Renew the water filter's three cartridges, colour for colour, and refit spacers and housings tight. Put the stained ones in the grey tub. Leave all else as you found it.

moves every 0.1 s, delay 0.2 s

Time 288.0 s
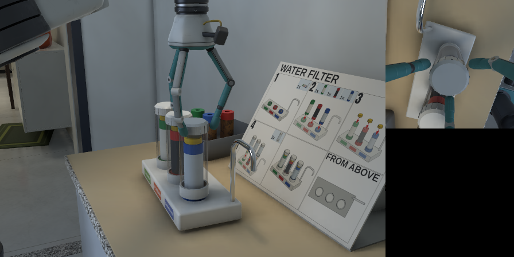C517 R499556438500600500401500483064t500462700i533519700m467519699e443503367

hold
R498499501500503499500t500503500i497499500m502499500
R498499501500505499500t500505500i496498500m507496500
R499499501500511500500t500505500i496497500m504498500
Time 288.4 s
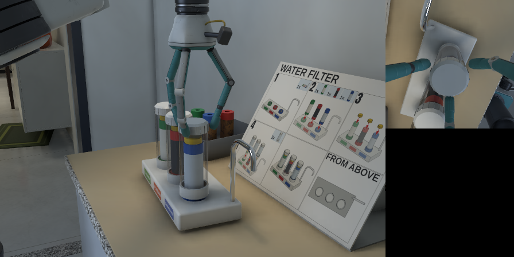C517 R499556438500600500402500482063t500462700i532519700m467519699e443503367

R499498501500519500500t500505500i496497500m504498500
R499499501500531500500t500505500i496497500m504498500
R498499500500542500500t500503499i495498499m505497499e498498499
R498499500500553500500t500510497i486493496m513491496
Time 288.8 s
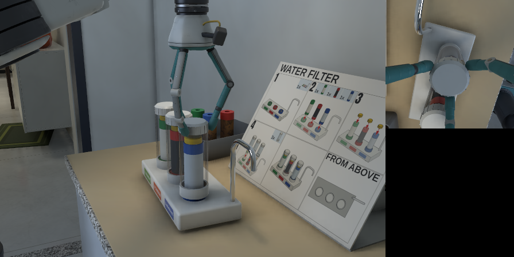C517 R499556438500600500400500503052t500468700i529516700m472517700e443503367

R498499501500561500500t500517495i478489493m521487493
R499499501500566500500t500518495i477488493m523486492e498498499
R498498501500567500500
R498498501500568500500i478487493
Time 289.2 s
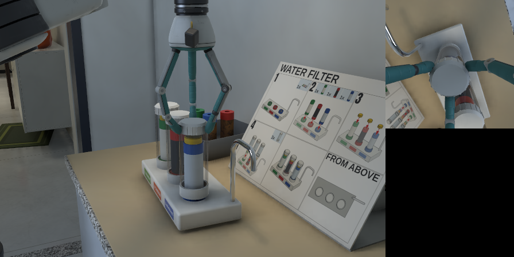C517 R499557438500600500425500566049t500469699i527515699m473516699e443502367

R498498501500568500500e498498499
R498498500500568500500t500517496
R498498501500567500500e498495500
R499498501500567500500
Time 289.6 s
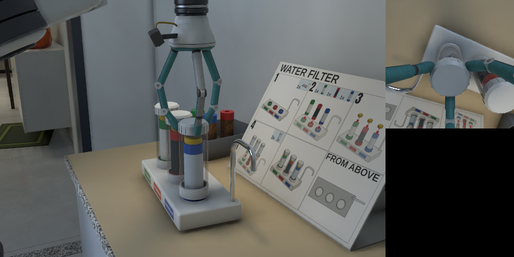C517 R499557438500600500498500600049t500469699i527515699m473516699e442501367

R499498501500568500500
R499498500500568500500e498498499
R498498500500568500500
R498498500500568500500
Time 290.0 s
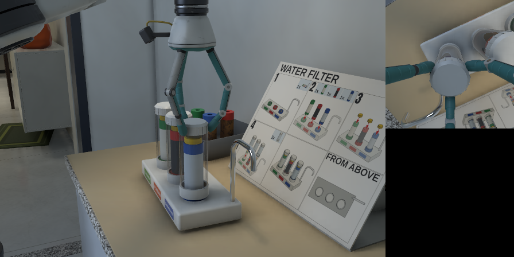C517 R499557438500600500572500569049t500469699i527515699m474516699e442500368

R498498501500568500500e498498499
R498498500500567500500
R499498500500567500500i477488493m521485493e497495499
R499498500500568500500
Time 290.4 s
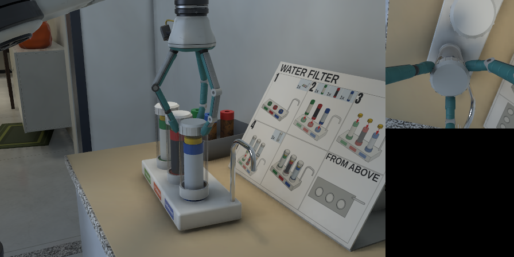C517 R499557438500600500600500494049t500469699i527515699m474516699e441498368

R498498500500568500500
R498498500500568500500e498496500
R498498500500566500500
R498498500500559499500
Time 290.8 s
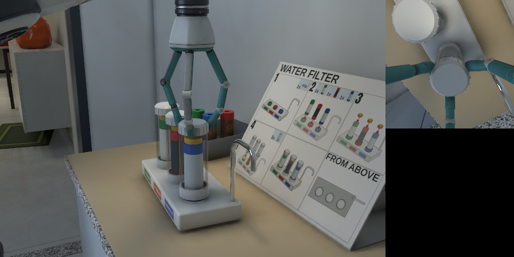C517 R499557438500600500563500423049t500469699i527515699m474516699e441497368

R498498500500548500500
R498498500500531500500
hold
hold
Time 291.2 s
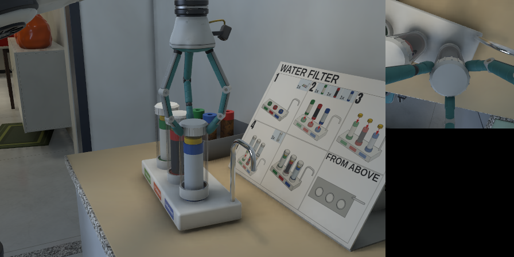C517 R499557438500600500507500400049t500469699i527515699m473515699e440496368

hold
hold
R498498501500498500500t500509498i488495497m511493497
R498498501500496500500t500499500i500500501m500500501
R498498501500488500500i501500500m499500500
